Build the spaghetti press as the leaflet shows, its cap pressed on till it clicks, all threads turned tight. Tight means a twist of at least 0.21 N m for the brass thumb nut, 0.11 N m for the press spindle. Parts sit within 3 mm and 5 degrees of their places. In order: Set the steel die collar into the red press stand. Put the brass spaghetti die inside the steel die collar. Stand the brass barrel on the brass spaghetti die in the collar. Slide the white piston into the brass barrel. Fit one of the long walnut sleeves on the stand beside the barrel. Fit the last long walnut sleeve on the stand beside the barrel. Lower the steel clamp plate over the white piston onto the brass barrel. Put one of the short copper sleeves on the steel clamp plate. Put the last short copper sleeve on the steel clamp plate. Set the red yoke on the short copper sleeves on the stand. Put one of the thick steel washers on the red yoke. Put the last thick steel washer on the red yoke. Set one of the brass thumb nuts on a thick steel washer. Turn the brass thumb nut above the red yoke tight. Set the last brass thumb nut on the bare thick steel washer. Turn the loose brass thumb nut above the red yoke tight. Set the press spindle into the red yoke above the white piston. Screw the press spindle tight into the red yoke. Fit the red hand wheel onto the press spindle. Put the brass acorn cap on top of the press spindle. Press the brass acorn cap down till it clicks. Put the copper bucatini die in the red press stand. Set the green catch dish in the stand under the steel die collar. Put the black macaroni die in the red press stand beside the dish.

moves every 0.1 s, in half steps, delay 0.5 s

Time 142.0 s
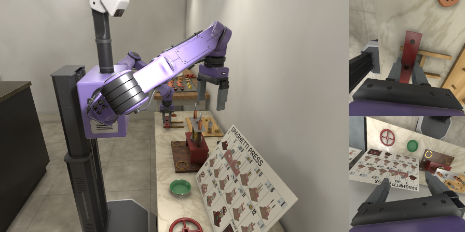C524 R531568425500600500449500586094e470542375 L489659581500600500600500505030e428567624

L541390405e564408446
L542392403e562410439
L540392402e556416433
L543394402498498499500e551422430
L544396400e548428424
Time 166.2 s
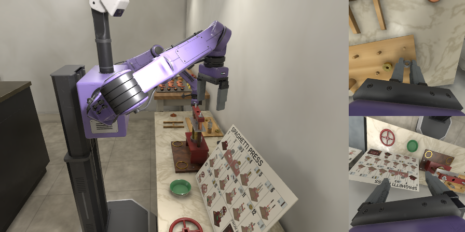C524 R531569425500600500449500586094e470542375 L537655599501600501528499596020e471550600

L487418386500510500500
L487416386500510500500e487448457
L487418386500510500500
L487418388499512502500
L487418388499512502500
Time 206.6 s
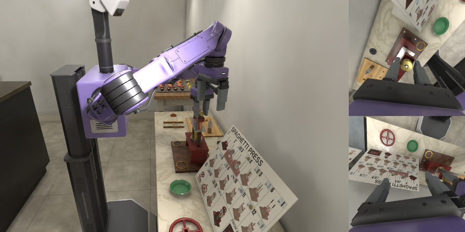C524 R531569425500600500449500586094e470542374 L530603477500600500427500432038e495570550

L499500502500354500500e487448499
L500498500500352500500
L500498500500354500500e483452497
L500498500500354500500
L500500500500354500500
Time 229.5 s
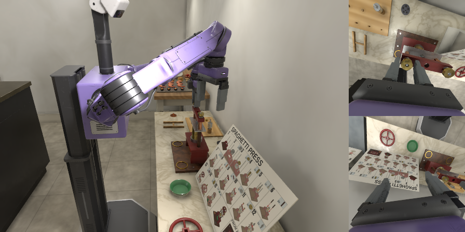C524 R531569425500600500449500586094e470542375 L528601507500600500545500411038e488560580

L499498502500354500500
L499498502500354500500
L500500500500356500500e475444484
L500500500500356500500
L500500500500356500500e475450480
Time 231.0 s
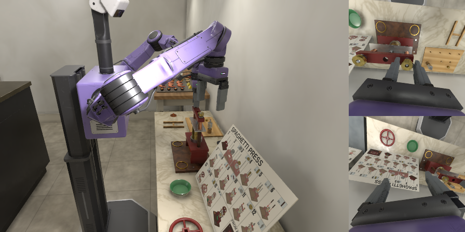C524 R531569425500600500449500586094e470542375 L528601507500600500481500598038e474528569

L500500500498410499462
L499500502500484500500
L499500502500556500500e514516527
L499500502500614500500
L499500502500640500500
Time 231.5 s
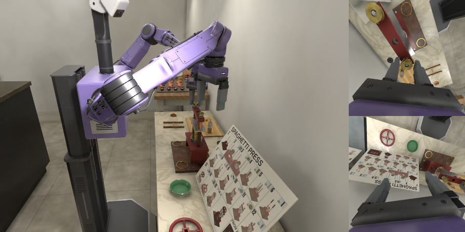C524 R531569425500600500449500586094e470542375 L528601507500600500405500531038e467519559

L499500502500648500500e538544557
L499500502500650500500
L499500502498648499500e537552554
L500500500498648499500
L500500500500648500500e535556543
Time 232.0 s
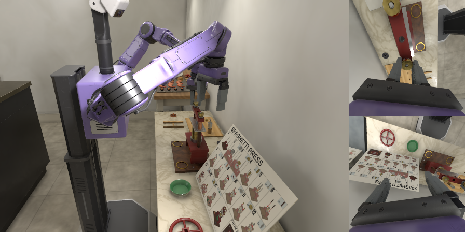C524 R531569425500600500449500586094e470542375 L528601507500600500412500547029e469522562

L500500500500648500500
L500500500500648500500e532560536
L500500500500648500500
L500500500500648500500e528560527
L500500500500648500500
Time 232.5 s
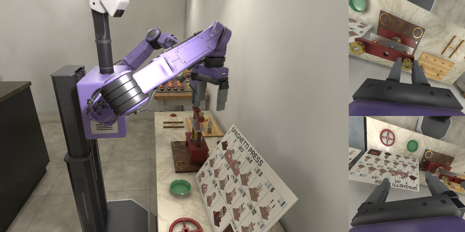C524 R531569425500600500449500586094e470542375 L528601507500600500493500600029e475531571

L500500500500648500500e525560520
L500500500500648500500
L498500499500648500500e522562514
L498500499500648500500
L498500499500648500500e519560507
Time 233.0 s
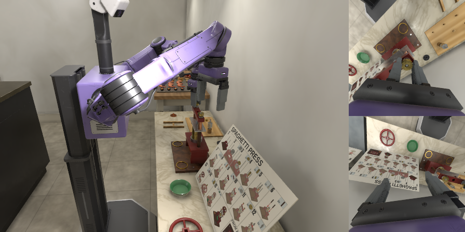C524 R531569425500600500449500586094e470542375 L528601507500600500586500550029e481542577

L498500499500650500500
L498500499500650500500e519562500
L498500499500650500500
L498500499500648500500e515566498
L497500501500648500500
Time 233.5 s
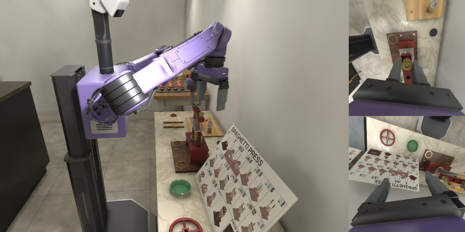C524 R531569425500600500449500586094e470542375 L528601507500600500593500463029e485553580

L497500501500648500500e515562488
L497500501500648500500
L497500501500648500500
L497500501500644500500e505526492
L497500501500626500500
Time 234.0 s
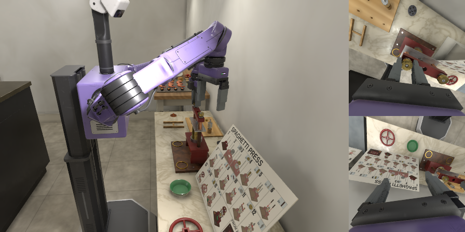C524 R531569425500600500449500586094e470542375 L528601507500600500517500402029e489565579

L497500501500600500500e501506498
L499500502500564500500
hold
hold
hold
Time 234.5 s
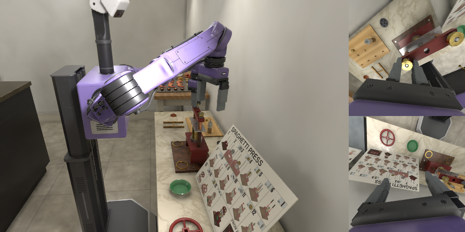C524 R531569425500600500449500586094e470543375 L528601507500600500427500432029e490574578

L499500502500500500500
hold
L499500502500476500510
L499500502500432500509
L499500502500390500500
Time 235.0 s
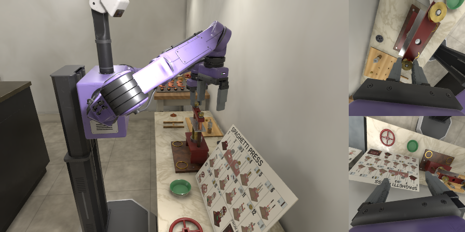C524 R531569425500600500449500586094e470542375 L528601507500600500407500463029e491575577

L499500502500364500500e489446514
L500500500500356500500
L500500500500354500500
L500498500500352500500e485440505
L500498500500352500500
L500498500500350500500e483444501
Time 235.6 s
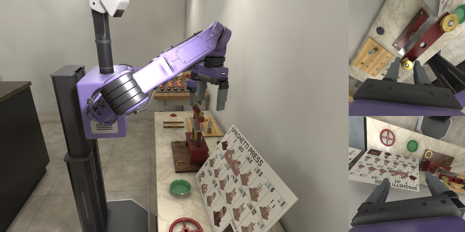C524 R531569425500600500449500586094e470542375 L528601507500600500441500420038e489568579

L500498500500352500500
L500500500498352499500e480444497
L500500500498352499500
L500500500500352500500e479446492
L499498502500352500500
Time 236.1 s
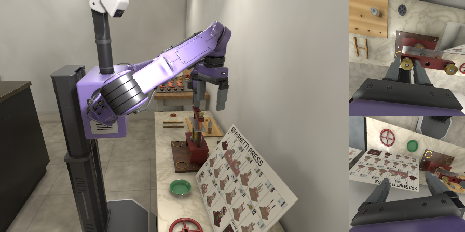C524 R531569425500600500449500586094e470542375 L528601507500600500526500404038e487557580

L500498500499352502500e477446483
L500498500500352500500
L500500500499352502500e474446477
L500498500500350500500
L499500502500350500500e472448473
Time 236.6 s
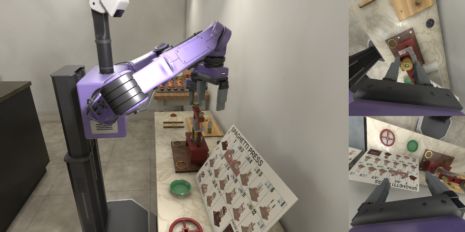C524 R531569425500600500449500586094e470542375 L528602507500600500596500471038e483545578

L499498502500352500500
L499500502500352500500
L500498500500352500500e467450458
L500500500500352500500
L500498500500352500500
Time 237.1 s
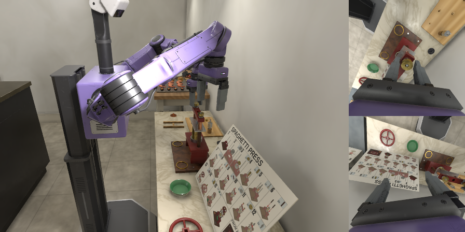C524 R531569425500600500449500586094e470542375 L528601507500600500575500566038e477534573

L500500500500352500500e465458447
L500498500500352500500
L500500500500352500500e467466444
L502498501500352500500
L502500501500364500500
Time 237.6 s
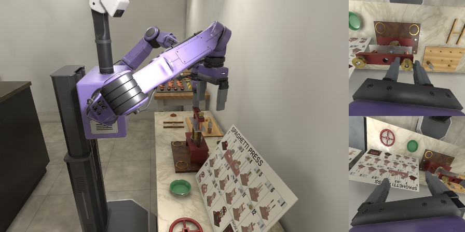C524 R531569425500600500449500586094e470542375 L527602507500600500484500599038e471524565

L500498500500386500500
L500500500500442500462e486490477
L500500500498520499500
L499500502498588499500
L499500502500630500500e532526562
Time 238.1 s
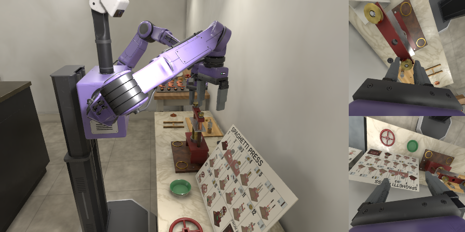C524 R531569425500600500449500586094e470542375 L528601507500600500408500540038e464517553

L499500502500644500500
L499500502500650500500
L499502502498650499500e538542564
L499502502500650500500
L500502500500648500500e538550557
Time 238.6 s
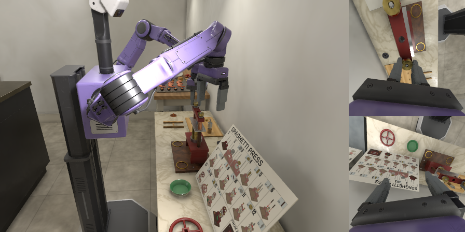C524 R531569425500600500449500586094e470542375 L528601507500600500417500555027e464517554

L500502500500648500500
L500502500500648500500e536554548
L500502500500648500500
L500502500500648500500e534558540
L500502500500648500500
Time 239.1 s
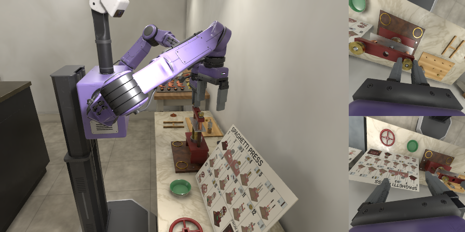C524 R531569425500600500449500586094e470542375 L528601507500600500503500600027e471525566

L500502500500648500500
L500502500500650500500e528560527
L500502500500650500500
L498502499500650500500e527564521
L498502499500648500500
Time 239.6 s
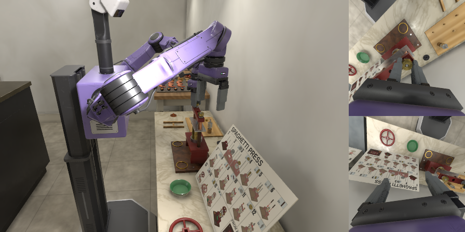C524 R531569425500600500449500586094e470542375 L528601507500600500581500559027e478535574

L498502499500648500500e525566513
L498502499500648500500
L498502499500648500500
L498502499500650500500e520560503
L498502499500650500500
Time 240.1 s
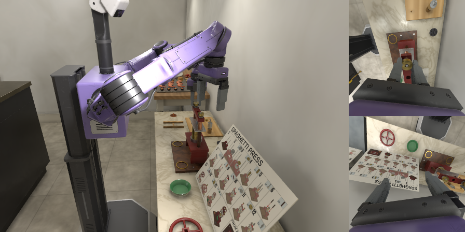C524 R531569425500600500449500586094e470542375 L528601507501600500588500453027e483547579

L497502501500650500500e518564497
L497502501500648500500
L497502501500648500500e516562489
L497502501500648500500
L497502501500638500500e512560489
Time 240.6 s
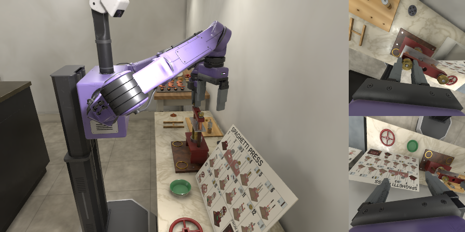C524 R531569425500600500449500586094e470542375 L528601507500600500518500402027e487558580

L497502501500616500500
L499502502500582500500
L499502502500548500500
hold
hold
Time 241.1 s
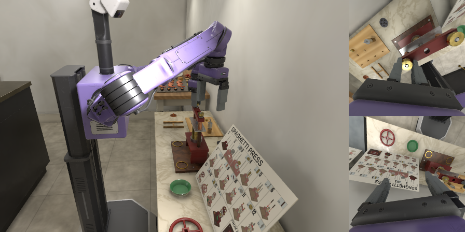C524 R531569425500600500449500586094e470543375 L528602507500600500421500439027e490570579

hold
hold
L499502502500454500511e499486502
L499502502500408500500
L499500502500370500500e492448509
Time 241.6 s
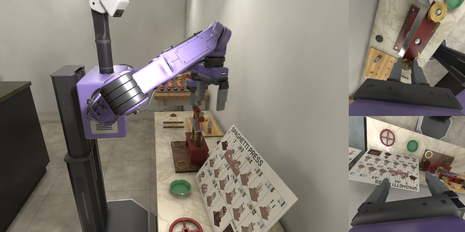C524 R531569425500600500449500586094e470542375 L528602507500600500407500464027e490574578

L498498499500356500500
L498498499500352500500e487442509
L500498500500352500500
L500500500500352500500e485444505
L500500500500352500500
L500500500500352500500e484446499
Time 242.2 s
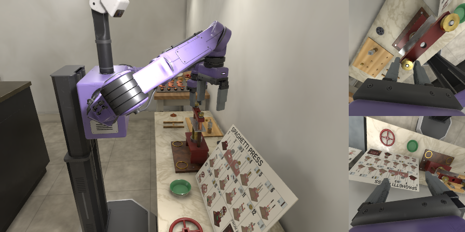C524 R531569425500600500449500586094e470542375 L528602508500600500440500420038e489568579

L500498500500352500500
L500498500500352500500
L500498500500352500500e479444492
L500498500500352500500
L499500502500352500500
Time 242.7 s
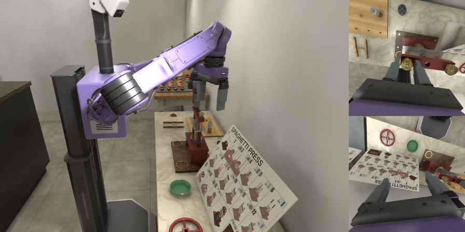C524 R531569425500600500449500586094e470542375 L528602507500600500536500407038e486556580

L499500502500352500500e476444482
L500500500500350500500
L500498500500352500500e474448477
L500498500500350500500
L500498500498352499500e471448470
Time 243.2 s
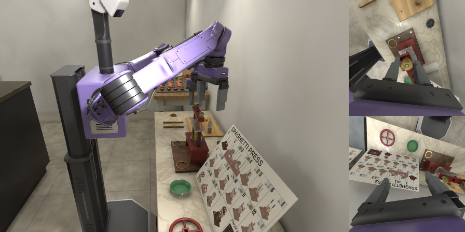C524 R531569425500600500449500586094e470542375 L528602507500600500596500471038e482544578

L500500500498352499500
L500500500500352500500
L499500502500352500500e467450458
L500498500500352500500
L500498500500352500500
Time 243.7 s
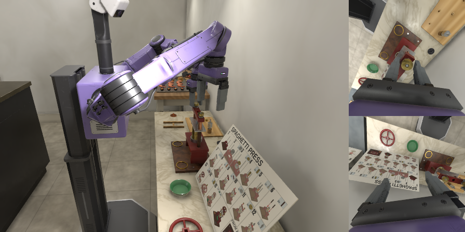C524 R531569425500600500449500586094e470542375 L528602507500600500575500566038e477533573

L502500501500352500500e465460447
L502500501500352500500
L500500500498352499500
L500498500498356499500e464470440
L499498502500374500500
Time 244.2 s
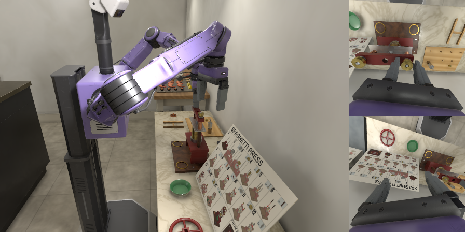C524 R531569425500600500449500586094e470542375 L527602507500600500484500599038e470523564

L499498502500406500462
L500500500500480500500
L500500500500556500500e515510528
L498500499500614500500
L500502500500640500500
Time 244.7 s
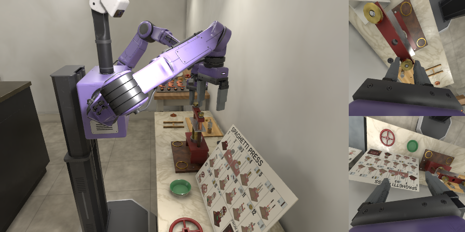C524 R531569425500600500449500586094e470542375 L528602507500600500408500540038e463517552

L500502500500648500500e539536567
L498502499500650500500
L497502501500650500500
L497502501499652502500e538548559
L499502502499652502500
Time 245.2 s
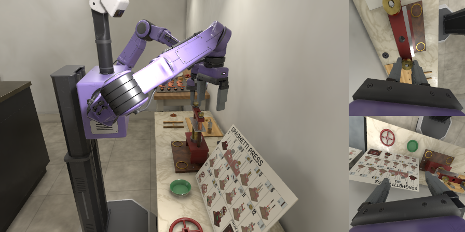C524 R531569425500600500449500586094e470542375 L528602507500600500412500547028e465518556

L500502500500652500500e540556553
L500502500500650500500
L500502500500650500500e535558543
L500502500500650500500
L500502500500650500500e531562534
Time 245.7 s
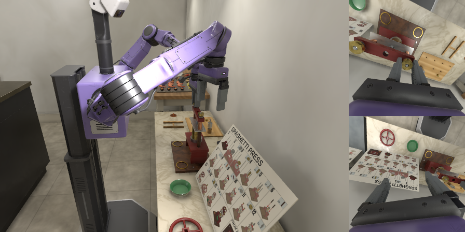C524 R531569425500600500449500586094e470542375 L528602507500600500492500600028e472526567

L500502500500648500500
L500502500499648502500e527562524
L498502499499650502500
L498502499500650500500e526564519
L498502499500650500500
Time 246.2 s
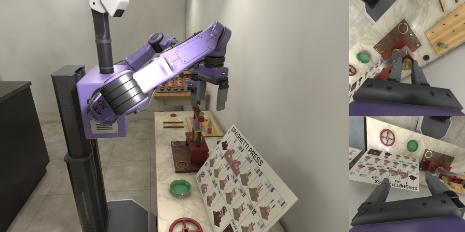C524 R531569425500600500449500586094e470542375 L528602508500600500581500559027e479536575

L498502499500650500500e523562512
L498502499500650500500
L498502499500650500500e520562506
L498502499500650500500
L497502501500650500500e519566500
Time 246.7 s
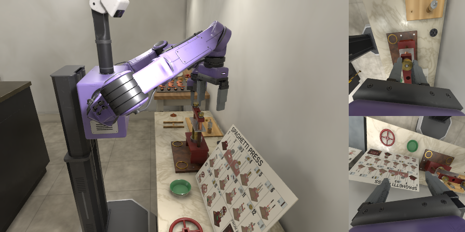C524 R531569425500600500449500586094e470542375 L528602508500600500589500454027e483548579

L497502501500650500500
L497502501500650500500e517564492
L497502501500650500500
L497502501500646500500e514562485
L497502501500628500500
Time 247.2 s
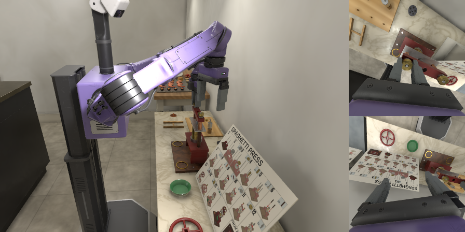C524 R531569425500600500449500586094e470543375 L528602507501600500518500402027e487559580

L497502501500602500500
L499502502500564500500
L499502502500534500500
hold
hold
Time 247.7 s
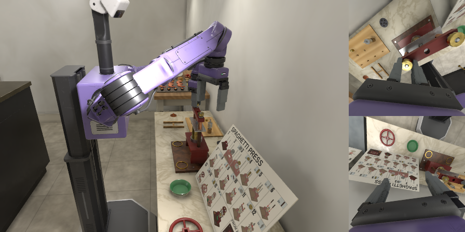C524 R531569425500600500449500586094e470543375 L528602507500600500421500438027e490571579

hold
hold
L499502502500456500511
L499502502500410500500
L499500502500370500500e490450513
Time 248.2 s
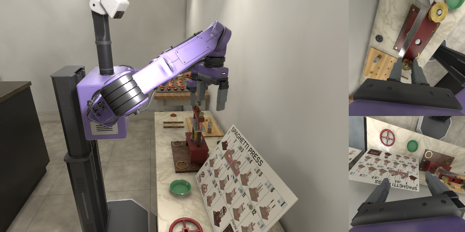C524 R531569425500600500449500586094e470543375 L528602507500600500407500463027e490574578

L499498502500356500500
L500498500500354500500
L500500500500352500500e484440507
L500500500500352500500
L499498502500352500500e483446501
L499498502500352500500
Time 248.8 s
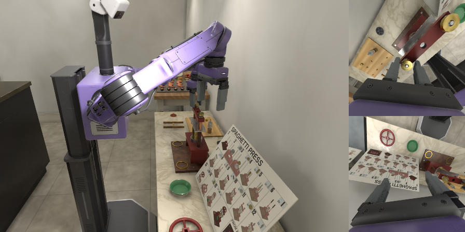C524 R531569425500600500449500586094e470543375 L528602507500600500433500426038e489567579

L500498500500352500500
L500500500500352500500e479442492
L500500500500352500500
L500500500500352500500e477446488
L500498500500352500500
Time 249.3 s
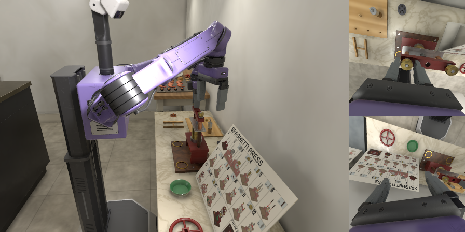C524 R531569425500600500449500586094e470543375 L528602507500600500526500404038e486555580

L500498500500352500500e474446481
L500498500500352500500
L500500500498352499500e473448476
L500500500500352500500
L499500502500352500500e471448468
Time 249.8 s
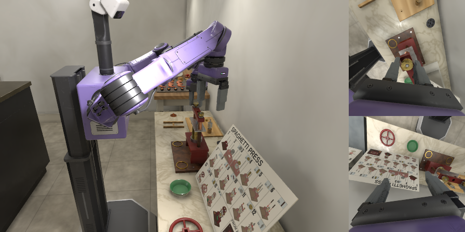C524 R531569425500600500449500586094e470543375 L528602507500600500596500471038e481544577

L499498502500352500500
L500498500500352500500
L500498500500352500500e467452455
L502498501500352500500
L502500501498352499500
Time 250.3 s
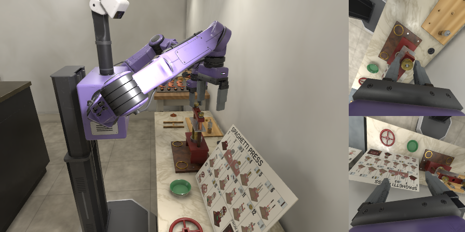C524 R531569425500600500449500586094e470543375 L527602507500600500576500565038e476533572

L502500501498352499500e463462446
L500500500498356499500
L500498500500376500500
L500498500500408500462
L500500500500478500500e497496493
